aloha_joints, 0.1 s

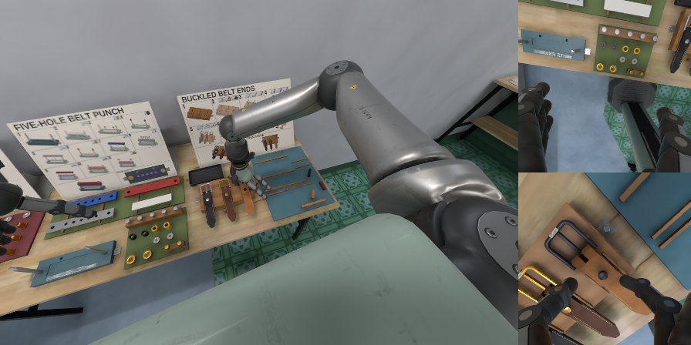R joints 93 21 -117 95 -67 2 -62, 503 -115 67, -4 -4 -100, -71 -70 5, 51, tips 0 -43 145, 23 102 129, 0 26 147, -23 103 129. L joints 153 61 -136 127 -84 29 -123, 400 339 347, 0 0 -100, 0 -100 0, 126, tips 0 76 145, 23 -74 147, 0 -74 147, -23 -74 147. Torso joints 786. Base. Head -22 54. Camera 123 -26 702, 54 -22 -81, -37 -93 0
[2.672, 1.056, -2.365, 2.224, -1.467, 0.503, -2.153, 1.00, 0.000, 0.076, 0.145, 0.023, -0.074, 0.147, 0.000, -0.074, 0.147, -0.023, -0.074, 0.147, 1.620, 0.368, -2.042, 1.657, -1.162, 0.027, -1.074, 0.41, 0.000, -0.043, 0.145, 0.023, 0.102, 0.129, 0.000, 0.026, 0.147, -0.023, 0.103, 0.129, 0.786, 0.000, 0.000, 0.000, -0.384, 0.943]

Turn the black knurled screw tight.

[2.672, 1.056, -2.365, 2.224, -1.467, 0.503, -2.153, 1.00, 0.000, 0.076, 0.145, 0.023, -0.074, 0.147, 0.000, -0.074, 0.147, -0.023, -0.074, 0.147, 1.633, 0.359, -2.061, 1.654, -1.150, 0.042, -1.208, 0.26, 0.000, -0.033, 0.145, 0.023, 0.102, 0.129, 0.000, 0.015, 0.147, -0.023, 0.102, 0.129, 0.786, 0.000, 0.000, 0.000, -0.381, 0.944]
